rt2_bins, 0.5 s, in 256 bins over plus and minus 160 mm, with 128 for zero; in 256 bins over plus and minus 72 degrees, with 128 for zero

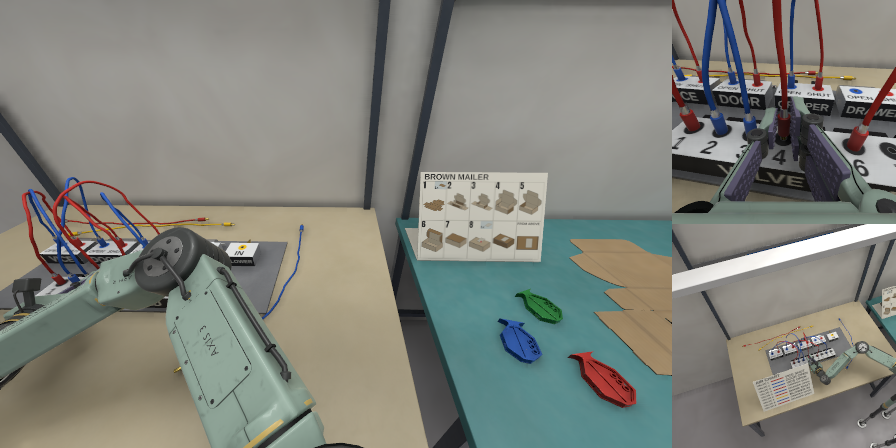R 620 596 86, 96 16 -21, 16 -99 -1, 14. Base. Camera 243 2 517, 82 3 -57, 3 -100 0

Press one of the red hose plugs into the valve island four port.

0 128 128 107 128 128 128 255 128 128 128
